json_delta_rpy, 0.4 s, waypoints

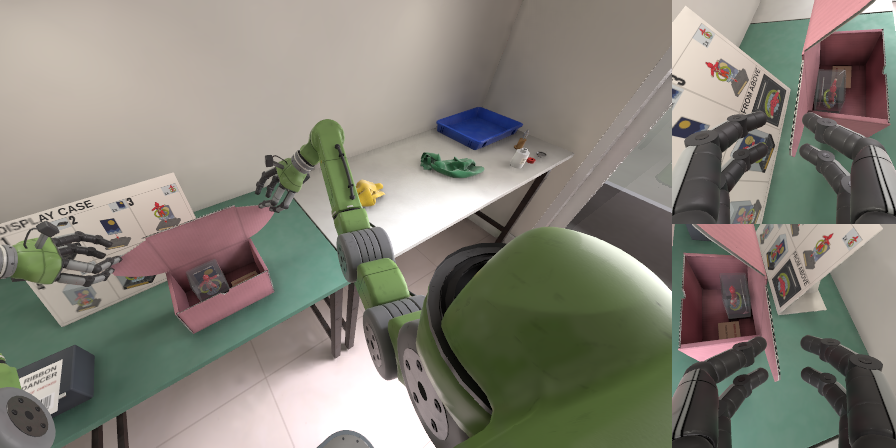R 694 -244 232, 36 61 -71, 93 -28 24, 33, tips 18 -24 147, 18 25 147, -18 26 146, -18 -25 146. L 723 147 232, 27 -66 -71, -96 -14 -24, 34, tips 19 25 146, 18 -25 146, -18 -25 147, -18 25 146. Base. Head -37 45. Camera 101 -49 725, 56 -42 -71, -60 -80 0

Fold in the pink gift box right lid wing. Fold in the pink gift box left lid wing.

{"right": {"position": {"x": 1.9, "y": 19.8, "z": -23.1}, "rotation": {"roll": 0.0, "pitch": 0.6, "yaw": 0.1}, "grip": 0.15, "thumb": {"thumb_x": 0.0, "thumb_y": 8.0, "thumb_z": 0.0}, "index": {"index_x": 0.0, "index_y": -7.6, "index_z": 0.0}, "middle": {"middle_x": 0.0, "middle_y": -6.1, "middle_z": 0.0}, "ring": {"ring_x": 0.0, "ring_y": 6.4, "ring_z": 0.0}}, "left": {"position": {"x": -1.6, "y": -22.4, "z": -24.5}, "rotation": {"roll": 0.0, "pitch": 0.1, "yaw": 0.1}, "grip": 0.17, "thumb": {"thumb_x": 0.0, "thumb_y": -6.3, "thumb_z": 0.0}, "index": {"index_x": 0.0, "index_y": 7.5, "index_z": 0.0}, "middle": {"middle_x": 0.0, "middle_y": 7.6, "middle_z": 0.0}, "ring": {"ring_x": 0.0, "ring_y": -7.6, "ring_z": 0.0}}, "base": {"forward": 0.1, "left": 0.0, "turn_left": 0.0}, "head": {"pan": 0.2, "tilt": 0.0}}
